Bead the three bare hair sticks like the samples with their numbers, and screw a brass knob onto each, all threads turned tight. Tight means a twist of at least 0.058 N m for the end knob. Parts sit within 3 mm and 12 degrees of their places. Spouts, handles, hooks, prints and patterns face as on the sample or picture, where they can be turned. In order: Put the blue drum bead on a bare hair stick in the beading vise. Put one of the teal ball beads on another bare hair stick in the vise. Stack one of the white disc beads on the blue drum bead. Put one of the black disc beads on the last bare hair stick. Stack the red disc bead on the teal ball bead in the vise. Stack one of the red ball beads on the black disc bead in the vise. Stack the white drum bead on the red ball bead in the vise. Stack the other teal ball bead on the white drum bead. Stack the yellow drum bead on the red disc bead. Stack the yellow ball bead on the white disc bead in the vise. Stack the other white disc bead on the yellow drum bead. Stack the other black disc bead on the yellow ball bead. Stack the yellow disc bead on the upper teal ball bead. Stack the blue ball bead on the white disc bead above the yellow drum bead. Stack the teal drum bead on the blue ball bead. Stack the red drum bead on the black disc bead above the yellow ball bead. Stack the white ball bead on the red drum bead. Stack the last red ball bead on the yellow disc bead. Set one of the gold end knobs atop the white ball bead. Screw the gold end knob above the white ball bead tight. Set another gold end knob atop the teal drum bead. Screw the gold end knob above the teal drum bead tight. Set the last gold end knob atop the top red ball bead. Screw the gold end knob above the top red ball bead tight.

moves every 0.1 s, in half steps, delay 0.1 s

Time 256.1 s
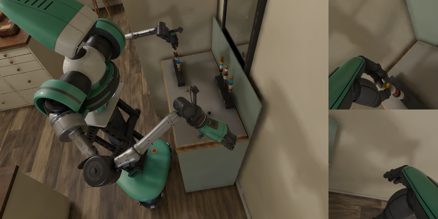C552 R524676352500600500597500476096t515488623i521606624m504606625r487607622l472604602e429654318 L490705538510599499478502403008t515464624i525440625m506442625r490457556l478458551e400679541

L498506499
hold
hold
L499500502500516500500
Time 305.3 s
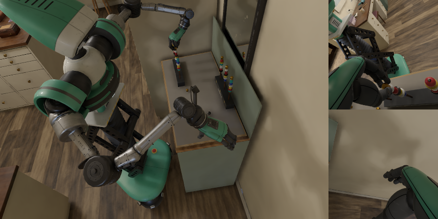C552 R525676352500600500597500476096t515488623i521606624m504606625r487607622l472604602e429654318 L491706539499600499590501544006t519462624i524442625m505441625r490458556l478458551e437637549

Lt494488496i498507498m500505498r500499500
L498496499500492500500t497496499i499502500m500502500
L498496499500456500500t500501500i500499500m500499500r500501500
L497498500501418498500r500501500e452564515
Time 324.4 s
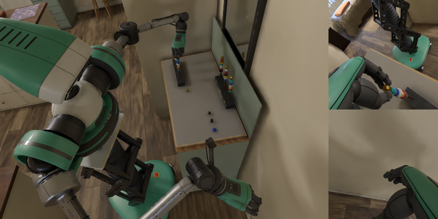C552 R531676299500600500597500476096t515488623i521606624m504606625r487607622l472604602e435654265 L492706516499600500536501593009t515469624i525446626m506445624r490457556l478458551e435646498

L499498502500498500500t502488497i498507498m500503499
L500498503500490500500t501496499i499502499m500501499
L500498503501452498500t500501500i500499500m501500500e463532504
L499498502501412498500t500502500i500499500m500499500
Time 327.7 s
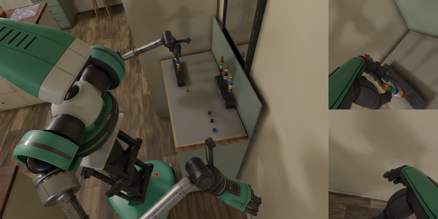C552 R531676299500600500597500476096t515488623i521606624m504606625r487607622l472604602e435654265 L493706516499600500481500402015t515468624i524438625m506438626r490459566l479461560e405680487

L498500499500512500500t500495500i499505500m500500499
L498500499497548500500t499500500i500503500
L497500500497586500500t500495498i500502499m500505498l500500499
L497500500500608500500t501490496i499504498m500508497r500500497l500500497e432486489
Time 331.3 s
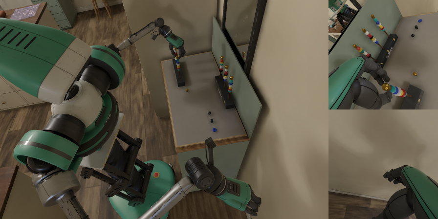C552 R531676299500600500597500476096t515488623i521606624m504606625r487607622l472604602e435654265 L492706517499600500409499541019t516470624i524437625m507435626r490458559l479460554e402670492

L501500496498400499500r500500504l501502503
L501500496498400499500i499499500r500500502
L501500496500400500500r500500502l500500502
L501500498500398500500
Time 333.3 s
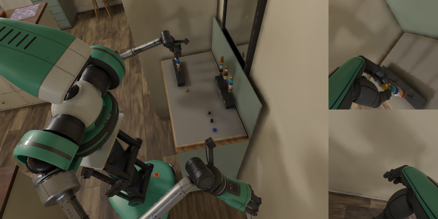C552 R531676299500600500597500476096t515488623i521606624m504606625r487607622l472604602e435654265 L492706516499600500464499407010t515465624i524441625m506440625r490459566l479461559e403678487

L497500500498604499500t501484495i499505498r500500497
L499500502498604499500t501485495m499509497r500500497l501499497
L500500500500604497500i499506498r500500497
L499498502501602498500t501486495l500500498e507490511
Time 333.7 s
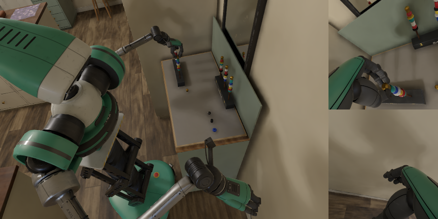C552 R531676299500600500597500476096t515488623i521606624m504606625r487607622l472604602e435654265 L492706516498600500409498458009t516464624i524441625m506440626r490459562l479460556e391675485

L500500503500604500500r500500497l500500498e533500514
L502500501498604499500
L502500501498604499500t500486495r500499497l500499498
L502500501500604500500
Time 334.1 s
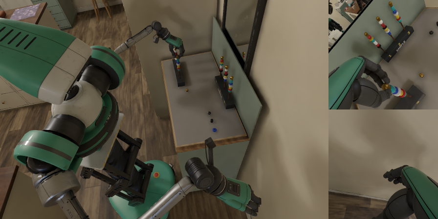C552 R531676299500600500597500476096t515488623i521606624m504606625r487607622l472604602e435654265 L492706517499600500405499531009t516464624i524441625m506441626r490460559l479460553e397674489

L502500501500606500500
L503500500500606500500t499486495r499499499l500499499e583440534
L501500498500604500500
L501500498502604501500
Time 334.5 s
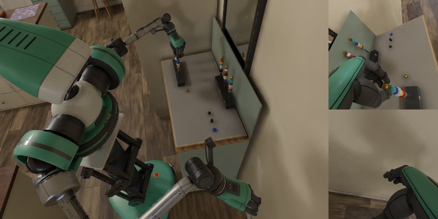C552 R531676299500600500597500476096t515488623i521606624m504606625r487607622l472604602e435654265 L492706517500600500454500589009t516465624i524441625m506441626r490458557l478459552e413665496

L503500500500604503500i499505498m500507497r500499499l500500499e595422510
L503500500500604503500
L501498498500598500500
L500498500500562500500
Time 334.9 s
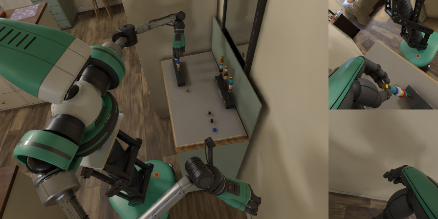C552 R531676299500600500597500476096t515488623i521606624m504606625r487607622l472604602e435654265 L493706517500600500527500596009t517465624i524441625m506442625r490457556l478458551e432649499

hold
L498498499502504501500
Lt498485495
Lt497488496i499504498m500506497
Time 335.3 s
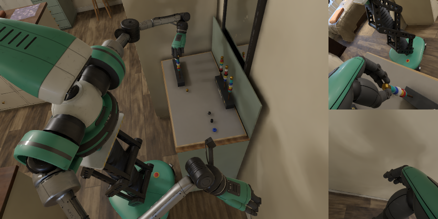C552 R531676299500600500597500476096t515488623i521606624m504606625r487607622l472604602e435654265 L493706517500600500544500590009t517465624i524441625m506441626r490457556l478458551e438643498

Lt497490497i499503499m501505498
hold
hold
L500496497
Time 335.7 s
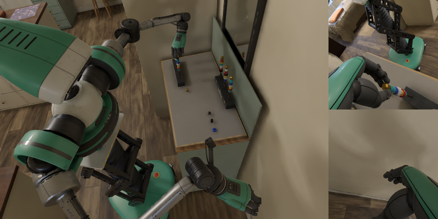C552 R531676299500600500597500476096t515488623i521606624m504606625r487607622l472604602e435654265 L493706517500600500544500590010t515465624i524441625m507441626r490457556l478458551e437643498

hold
hold
Lt499487496
Lt499489496
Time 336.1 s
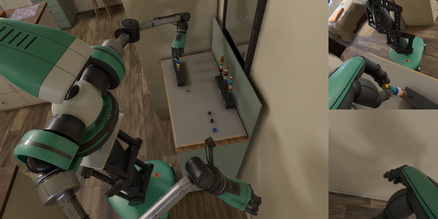C552 R531676300500600500597500476096t515488623i521606624m504606625r487607622l472604602e435654265 L493706517499600500544500590010t515465625i524441625m507441626r490457556l478458551e437643498

Lt499494499i500501500m500503499
Lt499500500i500499500m500501500
L498498499500476500500t500501500m500499500
L498498499500436500500t500501500i500498500m500498500e451552507
L498500499500410500500t500502500i500498500m500497500
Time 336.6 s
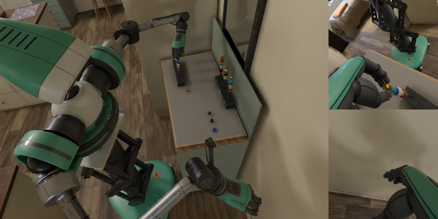C552 R531676299500600500597500476096t515488623i521606624m504606625r487607622l472604602e435654265 L493706516499600500532500595013t515468625i524440625m507440626r490457556l478458551e436645498

L494500501500400500500i500497500m500497500
L496500499500398500500t500502499i500499500m500497500
L497500500500398500500e411562483
L498500499500400500500m500499499r500502503l500501501
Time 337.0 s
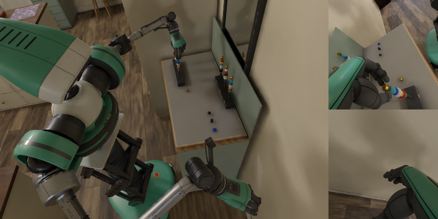C552 R531676299500600500597500476096t515488623i521606624m504606625r487607622l472604602e435654265 L492706517499600500461500592018t515470625i524437625m507436626r490457556l478458551e419661497

L500500497500400500500i500499500r500502506l501502505
L500500497500398500500m499500499r500502506l500501504
L498498499500398500500r500500503l500501503e425530468
L500498497500400500500r500500502l501502503
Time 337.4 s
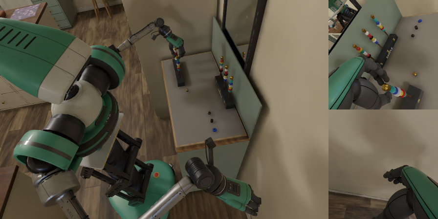C552 R531676299500600500597500476096t515488623i521606624m504606625r487607622l472604602e435654265 L492706517499600500409499541019t515470624i524437625m506436625r490460562l478460555e402671491

L501500496500400500500r500500502
L501500496498400499500l501501503
L503500497498400499500r500500502
L501500498500400500500r500500502
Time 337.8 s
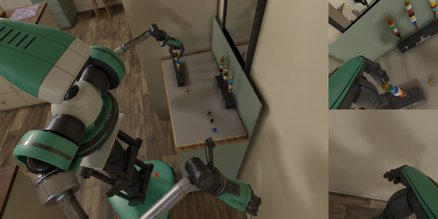C552 R531676299500600500597500476096t515488623i521606624m504606625r487607622l472604602e435654265 L492706516499600500405499469019t515470624i524437625m506436625r490460564l479462558e391675486

L501500498500398500500r500500502l500499501
L503500500500398500500
L503500500502398501500l500499501e566504517
L502500501500420503500
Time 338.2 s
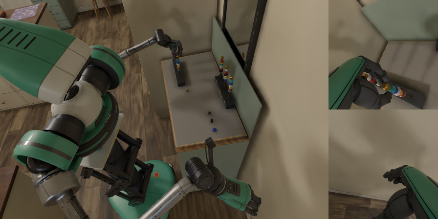C552 R531676299500600500597500476096t515488623i521606624m504606625r487607622l472604602e435654265 L492706516500600499451500413020t515470624i524437625m506436625r490460566l479461559e396679485

L502498501500460503500
hold
L497500500
hold
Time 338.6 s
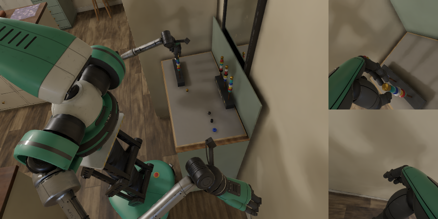C552 R531676299500600500597500476096t515488623i521606624m504606625r487607622l472604602e435654265 L492706516500600500476500403020t515470624i524437625m506436625r490460566l479461560e404679487

hold
hold
L502502501
hold
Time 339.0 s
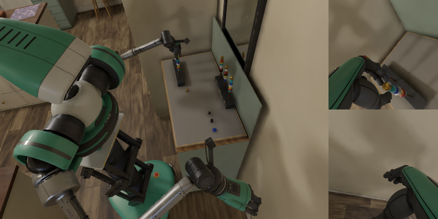C552 R531676299500600500597500476096t515488623i521606624m504606625r487607622l472604602e435654265 L492706516499600500476500403020t515470624i524437625m506436625r490460566l479461560e404679487

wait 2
Lt500496500i500504500m500504500
L500500500500502500500
L500500500500504500500t500496500m500504500
L498500499500512500500t500496500i500504500m500505500
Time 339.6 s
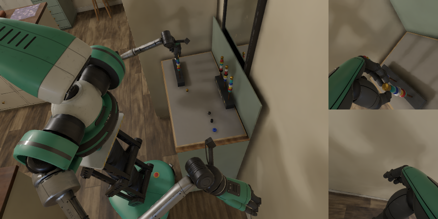C552 R531676299500600500597500476096t515488623i521606624m504606625r487607622l472604602e435654265 L492706516499600500475500403014t515468624i524439625m506438625r490460566l479461560e404679487

L498500499500548500500t500496500i500504500m501500500
L498500499500588500500t500499500i500501500m500501500e438492488
L497500500500608500500t501494498i499502499m500503498r500500498l500500499
L497500500498612499500t502489496i498505498m499507497r500500497l501500497
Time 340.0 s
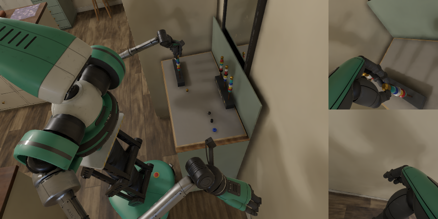C552 R531676299500600500597500476096t515488623i521606624m504606625r487607622l472604602e435654265 L492706516499600500444499417011t515466625i524441626m506439626r490460566l479461560e396678486

L499500502498612499500t501488495i498507497m500508496
L499500502498612499500t501488496i499508497m500508497r500500497l501499497
L499498502500614497500r500500497l501500497
L499498502500614497500i499507498
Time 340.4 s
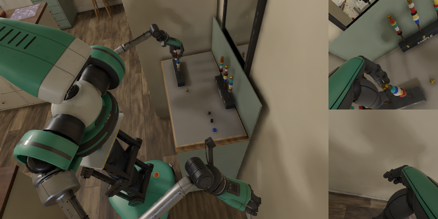C552 R531676299500600500597500476096t515488623i521606624m504606625r487607622l472604602e435654265 L492706516498600500401498485009t515464624i523441625m506440625r490460563l479461557e392673487

L500498500498612499500r500500497l500500498
L502498501500612500500
L502498501500614500500r500499497l500500498
L501498498500614500500
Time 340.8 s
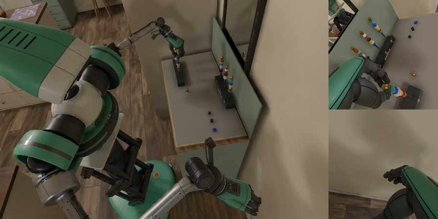C552 R531676299500600500597500476096t515488623i521606624m504606625r487607622l472604602e435654265 L492706517499600500422499562009t516465624i524441625m506441625r490460559l479460554e405668494

L501500498500614500500t500487496l500499498e599430523
L501500498500612500500r499499498
L501500498500612500500
L500498500500604500500
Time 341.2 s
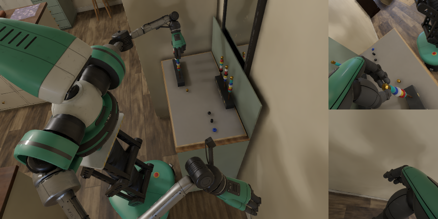C552 R531676300500600500597500476096t515488623i521606624m504606625r487607622l472604602e435655265 L492706517499600500494500600009t515465624i524442625m506441625r490459557l479460552e426654499

L500498500500566500500i499505498m500505498r500498499l500499499
L500498500
L498498499500504500500
hold
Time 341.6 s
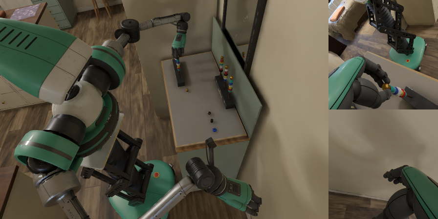C552 R531676299500600500597500476096t515488623i521606624m504606625r487607622l472604602e435654265 L493706517499600500542500591009t516465624i524441625m506441625r490457556l478459551e437643498

Lt500490497i499504499m500505498
Lt500497499i500501499m500502499
L500498500500490500500t500501500i500499500m500499500
L500500497500452500500t500501500i500499500e467538506
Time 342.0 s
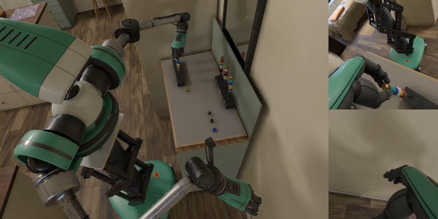C552 R531676299500600500597500476096t515488623i521606624m504606625r487607622l472604602e435654265 L493706517499600500543500590010t516466624i524441625m506441625r490457556l478458551e437643498

L500502497500412500500t500502500i500498500m500498500
L496502502501392498500t500501500i500498500m500497500e405584500
L495500503500388500500t500501500i500497500m500497500
L494498501500388500500i500498500
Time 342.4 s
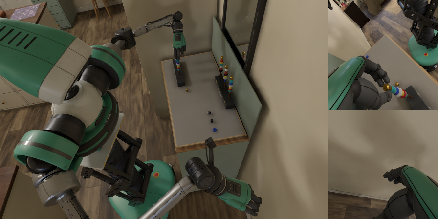C552 R531676299500600500597500476096t515488623i521606624m504606625r487607622l472604602e435654265 L493706516499600500491500600015t515469625i524439625m506439625r490457556l478458551e425655499

L497498497500388500500m500499500r500501502l500501501e400562474
L500498497500388500500t500501500r500502506l501502505
L500498497500388500500i500499500r500502504l500501504
L500500497501388498500r500501507l501501506
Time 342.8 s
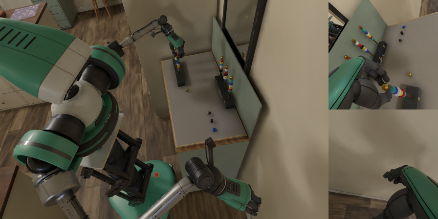C552 R531676299500600500597500476096t515488623i521606624m504606625r487607622l472604602e435654265 L492706517498600500420499561018t515469625i524437625m506437625r490458558l478460552e405668493

L500500497501390498500r500501505e440534462
L501500496500390500500r500501505l501501504e465538464
L503500497500388500500r500500502l500500502
L503500497500388500500r500500501
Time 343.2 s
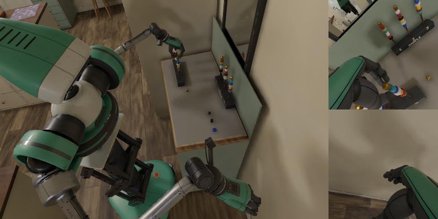C552 R531676299500600500597500476096t515488623i521606624m504606625r487607622l472604602e435654265 L492706516499600500401499483019t515470624i524436625m506436625r490460565l479461558e392676485

L503500497500390500500
L504502498500388500500
L503500500500394500500e565498521
L503500500500434503500
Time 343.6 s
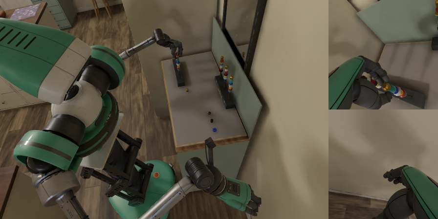C552 R531676299500600500597500476096t515488623i521606624m504606625r487607622l472604602e435654265 L492706516500600500445500417019t515470624i524436625m506436625r490460566l478461559e397681484

L500500500500476503500
L498502499500496503500
hold
Lt500497500i500502500m500503500
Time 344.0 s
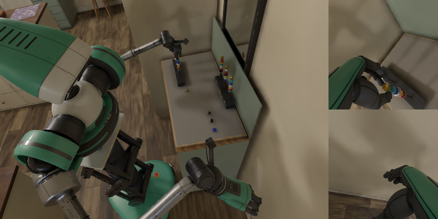C552 R531676299500600500597500476096t515488623i521606624m504606625r487607622l472604602e435654265 L492706516500600500472500404019t515470624i524436625m506436625r490460566l478461559e403680486

L500500500t500495500i500504500m500505500
L500500500499502502500t500495500m500505500
L500500500499504502500t500495500i500504500m500500499
L500500500500512500500t500500499i499504500m500499499
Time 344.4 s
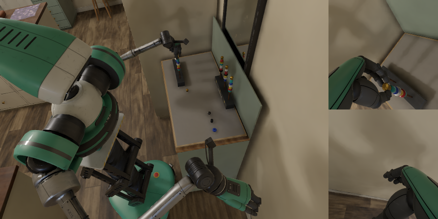C552 R531676299500600500597500476096t515488623i521606624m504606625r487607622l472604602e435654265 L492706516499600500471500404012t515466625i524439625m507439626r490460566l478461559e403680486

L498500499500546500500t500498499i499500500m500502499
L498500499500584500500t500493498i499501499m500505499r500500499e442490489
L497500500500604500500t501488497i499504498m499508498r500500497l501500497
L496500502498610499500t501485495i499507498m499509497
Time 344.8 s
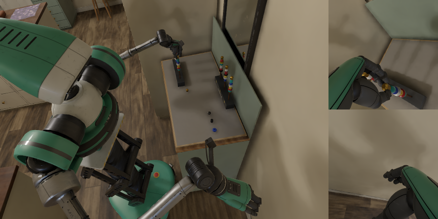C552 R531676299500600500597500476096t515488623i521606624m504606625r487607622l472604602e435654265 L492706516499600500442499419011t515466624i524440625m507439625r490460566l478461559e396679485

L497500500498610499500r500500497
L499500502498608499500r500500497l501500498
L500500503498608499500t499488496l500500498
L500500503498608499500r500500497l500500498
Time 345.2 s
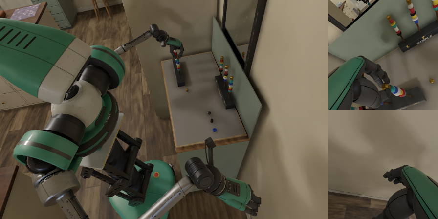C552 R531676299500600500597500476096t515488623i521606624m504606625r487607622l472604602e435654265 L492706516498600500401498485008t516464624i524441625m506440625r490460562l479461556e392674486

L502500501500610497500t499487496r500500497l500500498
L502500501501610498500
L502500501500608500500i499505498r500499498l500499498
L502500501500608500500
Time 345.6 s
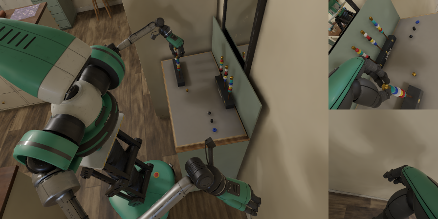C552 R531676299500600500597500476096t515488623i521606624m504606625r487607622l472604602e435654265 L492706517499600500420499561009t516464624i524441625m506441625r490460559l479461553e404669493

L503500500500610500500
L503500500500610500500t499486495m500507497r499499499l500499499e599424518
L503500500502610501500
L501500498502602501500
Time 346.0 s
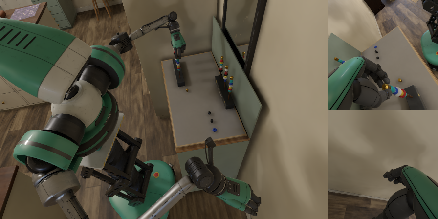C552 R531676299500600500597500476096t515488623i521606624m504606625r487607622l472604602e435654265 L492706517500600500488500599009t516465624i524442625m506441625r490459557l478459552e424656498

L500498500500564503500t498486495r500499499l500499499
hold
hold
hold
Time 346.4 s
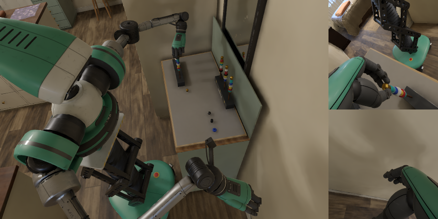C552 R531676299500600500597500476096t515488623i521606624m504606625r487607622l472604602e435654265 L492706517499600500535501594009t516464624i524441625m506441625r490458556l478458551e436645498

Lt498490497i499504499m500505498r500499500
L500500497500490500500t500497499i500501499m500502499r500499500
L501500496501454498500t500501500i500499500m500499500r500501500e458542505
L501502496501414498500t500501500i500498500r500501500
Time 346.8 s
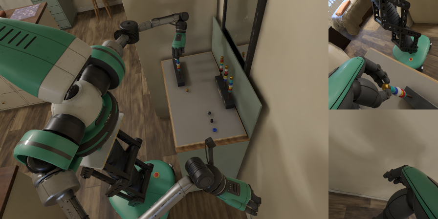C552 R531676299500600500597500476096t515488623i521606624m504606625r487607622l472604602e435654265 L492706517499600500533501594009t516465624i524441625m506440625r490457556l478458551e435646498

L497502500500392500500t500501499i500498500m500497500
L494500501500386500500t500501499i500497500m500497500e402578488
L496500499500384500500i500498500m500497500
L496498499500386500500t501501500i500499500
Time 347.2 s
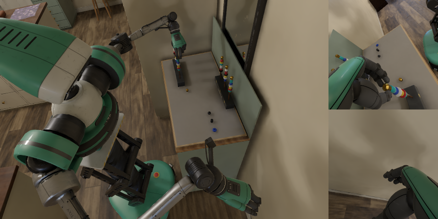C552 R531676299500600500597500476096t515488623i521606624m504606625r487607622l472604602e435654265 L492706517499600500464500593015t516468624i524439625m506438625r490458556l478458551e418661497

L498498499500386500500e405544468
L498498499500388500500t500501500r500501502l500501501
L498500499501388498500t499501500i500499500r500501506l501502505
L500500497501388498500r500501506l500502504e445528466
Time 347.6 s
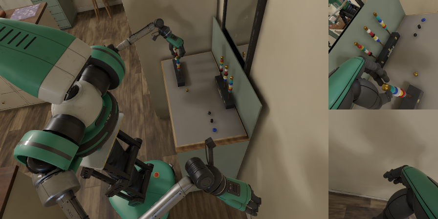C552 R531676299500600500597500476096t515488623i521606624m504606625r487607622l472604602e435654265 L492706516498600500407498536017t516469624i524437625m506436625r490458557l478458551e399671491

L501500496500388500500m501500500l501502504e475542464
L503500497500388500500r500500502l501501504
L503498500500388500500r500500502l501501504
L503500500500388500500r500500502l500500502
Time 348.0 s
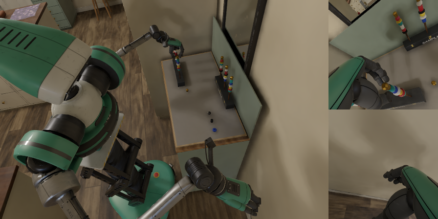C552 R531676299500600500597500476096t515488623i521606624m504606625r487607622l472604602e435654265 L492706516499600500410499456019t515470624i524437625m506436625r490459563l479461556e392678484

L503500500502388501500r500500502l500500501e558506514
L503500500502394501500r500500502l500500501e569496522
L500500500502432501500
L500500500500474503500
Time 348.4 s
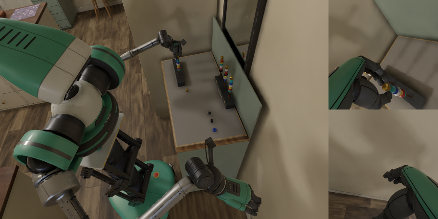C552 R531676299500600500597500476096t515488623i521606624m504606625r487607622l472604602e435654265 L492706516500600500469500405019t515470624i524437625m507436625r490460565l479461559e402680486

hold
L497500500
Lt500498500i500501500m500503500
Lt500496500i500503500m500505500
